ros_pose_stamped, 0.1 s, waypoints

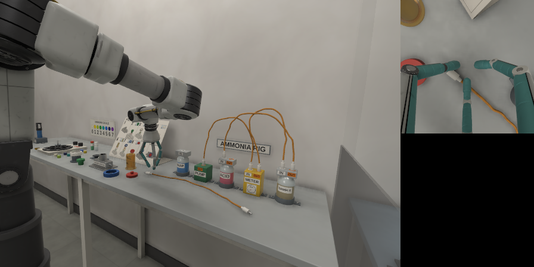R 554 147 41, 15 12 -98, 56 -83 -1, 29, tips 0 -21 200, 18 10 200, -19 10 200. Base. Camera -36 -650 358, 77 62 -14, 63 -77 3
pose: {position: {x: 0.5536, y: 0.1469, z: 0.0415}, orientation: {x: -0.952, y: -0.291, z: -0.092, w: 0.035}}
gripper: {position: 0.0295}
thumb: {thumb_x: 0.0000, thumb_y: -0.0212, thumb_z: 0.1997}
index: {index_x: 0.0182, index_y: 0.0105, index_z: 0.1998}
middle: {middle_x: -0.0186, middle_y: 0.0103, middle_z: 0.1997}
base: {forward: 0.0000, left: 0.0000, turn_left: 0.000}

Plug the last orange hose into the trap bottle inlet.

pose: {position: {x: 0.5502, y: 0.1294, z: 0.0519}, orientation: {x: -0.951, y: -0.228, z: -0.032, w: 0.208}}
gripper: {position: 0.0294}
thumb: {thumb_x: 0.0000, thumb_y: -0.0218, thumb_z: 0.1999}
index: {index_x: 0.0191, index_y: 0.0099, index_z: 0.1993}
middle: {middle_x: -0.0189, middle_y: 0.0101, middle_z: 0.1999}
base: {forward: 0.0000, left: -0.0004, turn_left: 0.000}
